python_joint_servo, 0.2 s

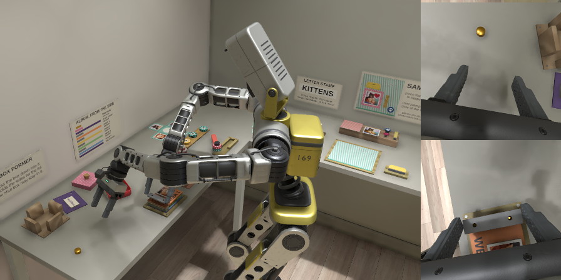R joints 90 15 -109 94 -102 42 19, 454 78 67, 21 45 -87, 92 -40 1, 88. L joints 93 21 -111 67 -115 78 103, 622 222 102, 36 43 -83, 76 -65 0, 66. Torso joints 396. Base. Camera 142 1226 1007, 9 -86 -50, -99 -11 3
right.servo_j([1.569, 0.259, -1.903, 1.647, -1.782, 0.741, 0.336])
right.gripper.move(0.088)
left.servo_j([1.620, 0.363, -1.935, 1.171, -1.999, 1.367, 1.797])
left.gripper.move(0.066)
torso.move(0.396)
base.move(0.000, 0.000, 0.000)

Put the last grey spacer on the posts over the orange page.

right.servo_j([1.561, 0.258, -1.907, 1.642, -1.790, 0.736, 0.338])
right.gripper.move(0.085)
